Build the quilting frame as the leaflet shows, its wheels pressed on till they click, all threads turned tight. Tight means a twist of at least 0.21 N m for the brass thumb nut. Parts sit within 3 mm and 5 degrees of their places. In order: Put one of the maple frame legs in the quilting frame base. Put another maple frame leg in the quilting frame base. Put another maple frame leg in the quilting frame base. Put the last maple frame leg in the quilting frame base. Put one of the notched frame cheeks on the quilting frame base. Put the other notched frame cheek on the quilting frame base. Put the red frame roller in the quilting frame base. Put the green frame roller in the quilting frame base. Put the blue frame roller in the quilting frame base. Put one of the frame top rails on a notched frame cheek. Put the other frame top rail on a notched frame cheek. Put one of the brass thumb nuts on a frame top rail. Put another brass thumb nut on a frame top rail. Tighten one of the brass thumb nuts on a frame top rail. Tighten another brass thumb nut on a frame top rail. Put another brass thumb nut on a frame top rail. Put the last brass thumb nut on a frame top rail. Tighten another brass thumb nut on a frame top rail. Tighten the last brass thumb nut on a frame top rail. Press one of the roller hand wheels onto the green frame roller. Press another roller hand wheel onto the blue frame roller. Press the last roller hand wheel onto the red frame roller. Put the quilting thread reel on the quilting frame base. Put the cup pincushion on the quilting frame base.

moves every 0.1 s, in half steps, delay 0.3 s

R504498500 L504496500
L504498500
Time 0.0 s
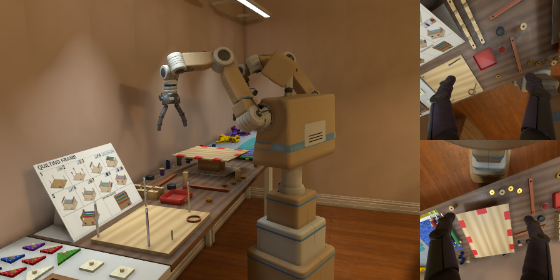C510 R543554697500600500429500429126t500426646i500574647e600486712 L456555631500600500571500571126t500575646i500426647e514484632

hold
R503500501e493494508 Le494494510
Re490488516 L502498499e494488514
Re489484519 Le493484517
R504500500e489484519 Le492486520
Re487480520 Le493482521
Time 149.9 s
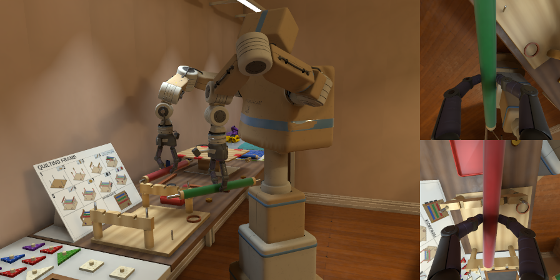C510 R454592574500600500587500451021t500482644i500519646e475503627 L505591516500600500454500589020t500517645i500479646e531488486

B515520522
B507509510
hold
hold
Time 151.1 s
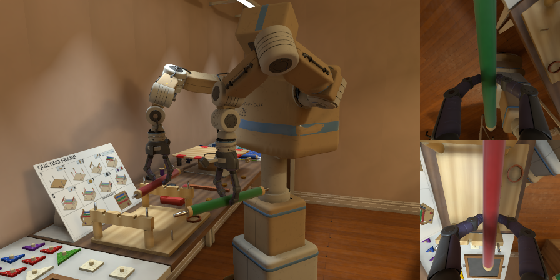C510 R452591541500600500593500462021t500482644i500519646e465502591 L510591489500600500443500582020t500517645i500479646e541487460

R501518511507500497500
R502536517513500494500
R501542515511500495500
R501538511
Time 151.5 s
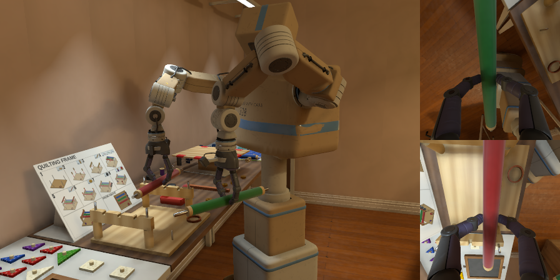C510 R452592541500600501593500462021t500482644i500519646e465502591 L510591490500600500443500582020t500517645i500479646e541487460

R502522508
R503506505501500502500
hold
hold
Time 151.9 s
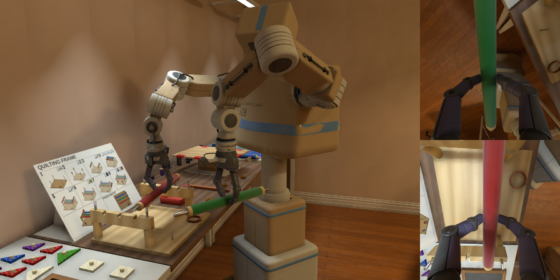C510 R452601543503600507593500462021t500482644i500519646e468509586 L510591490500600500443500582020t500517645i500479646e541487460

R502506504
R503516505
R503522505499498498500
R502520504t500534481i500447457
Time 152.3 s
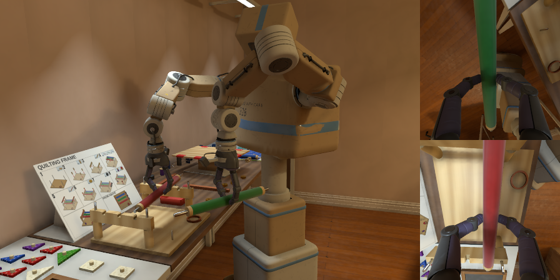C510 R452601543503600508593501462021t500482644i500519646e468510585 L510591490500600500443500582020t500517645i500479646e541487460

R501514502
R501508497499500503500
R501504497
R501504497496500502500
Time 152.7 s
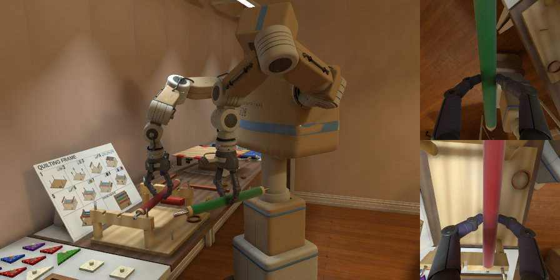C510 R452606544504600508593500463021t500482645i500519646e468513585 L510591490500600500443500582020t500517645i500479646e541487460

R501504502494500501500
R503508505492500502500
R503508505491500504500
R503508507491500504500
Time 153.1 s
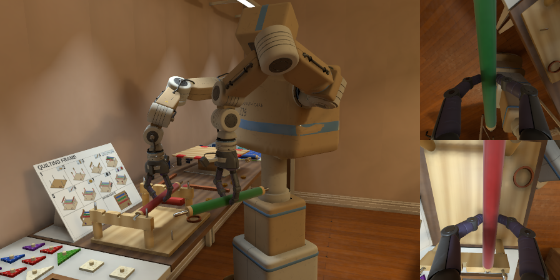C510 R451608542502600506593500463021t500482645i500519646e469514584 L510591490500600500443500582020t500517645i500479646e541487460

Lt500466481i500554456
hold
R502498504
hold
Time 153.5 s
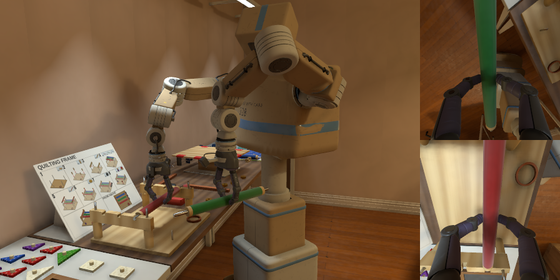C510 R451610543500600500593500463021t500482645i500519646e465515589 L510591490500600500443500582020t500517645i500479646e541487460

Rt500527487i500456471
Rt500510497i500482494
Rt500499500i500501500
Rt500497500i500503500
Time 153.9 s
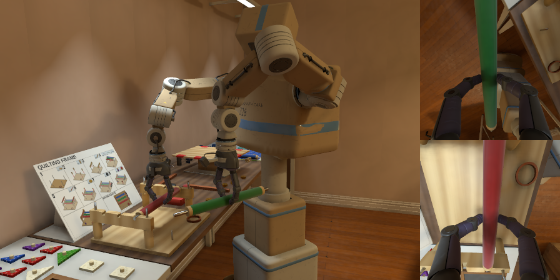C510 R451610543500600500593500463021t500482645i500519646e464515590 L510591490500600500443500582021t500518645i500480645e541487460

Rt500496500i500504500
hold
Rt500499500
Rt500499500i500502500
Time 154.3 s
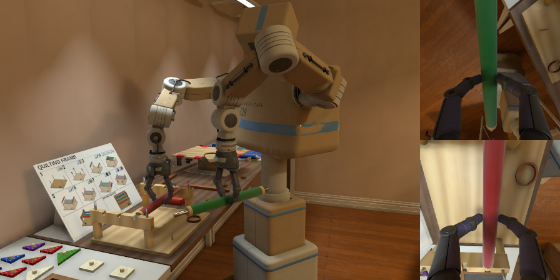C510 R451610543500600500593500463027t500479645i500522646e464515590 L510591490500600500443500582021t500518645i500480645e541487460

Rt500498500
Rt500497501
Ri500501500
Lt500464479i500552457
Rt500499500
R502494504t500498500i500501500 L503496501500498500500
R502474504 L505496496500492500500
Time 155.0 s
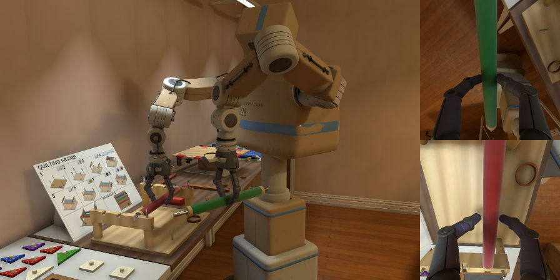C510 R451610543500600500593500463035t500474646i500526646e464515590 L510591490500600500443500582020t500518645i500480645e541487460

R501452511t500499500i500501500 L508496489500482500500
R492442539500508500500 L513496480500464500500
R480444574500516500500 L516496470500450500500
R469458606499522498500 L520496459498436501500e534524461
R464474624499526498500 L524496453498426501500
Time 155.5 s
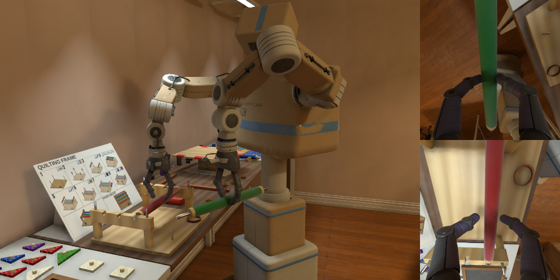C510 R451604544500600500593500463037t500472646i500526646e463512591 L511591488500600500436500577020t500518645i500480645e542488459

R462482632502528499500e467486616 L527498451500422500500
R462484634502528499500e479484617 L527498449500420500500
R463486631500528500500 L526496448499420498500
R463490631500528500500 L527496449497422499500
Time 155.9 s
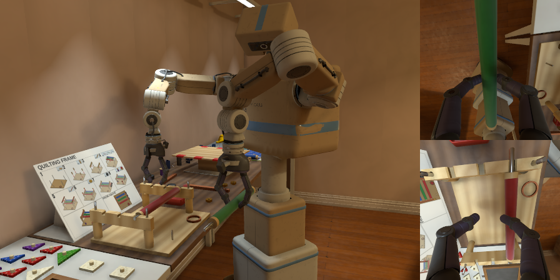C510 R444597565500600499585500448037t500472646i500527646e454506611 L515591479500600500408500539020t500518645i500480645e550491451

R463498629502528499500 L525496450497424499500
R464506628502526499500 L525498450500422500500
R463512629502528499500 L526498448500420500500
R463514629500528500500e522510583 L528498448500422500500e541508484
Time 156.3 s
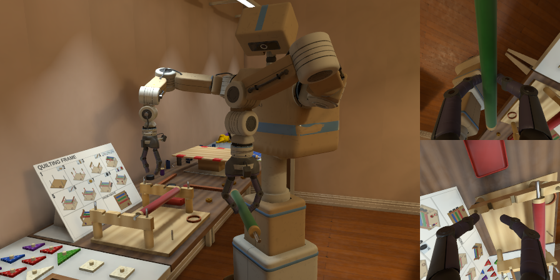C510 R436595592499600499573500432037t500472646i500527646e451503637 L520591468500600500401500483020t500518645i500480645e559493445

R462516627500528500500e526510572 L527496449498422501500e535504490
R463516627501526502500e526512563 L527496449498422501500
R465516621503526501500 L526496448499422498500
R467514611503524501500 L524496448499422498500
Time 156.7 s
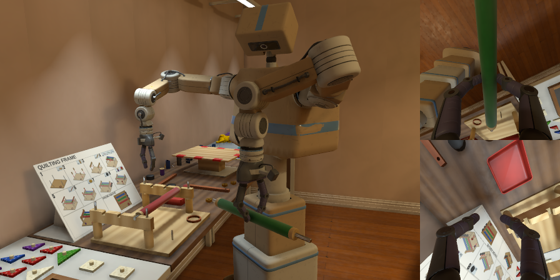C510 R428598619500600499558499418037t500472646i500527646e455506658 L525591457500600500426500433020t500518645i500480645e569496441

R474512593501520502500 L526498448500422500500
R483508566501514502500 L526498448498422501500
R494502534 L528498448498422501500
R498498510 L527498449500424500500
